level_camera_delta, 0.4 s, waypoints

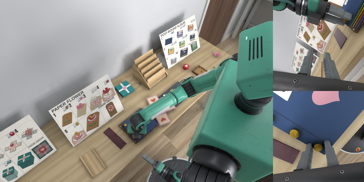R 19 1211 525, 0 100 1, 100 0 -6, 26. L 63 1149 375, -79 3 61, 12 99 10, 23. Base. Camera 2068, 1 81 59, 100 -1 0

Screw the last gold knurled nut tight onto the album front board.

R499500500500452500499 L500500500 B500500500
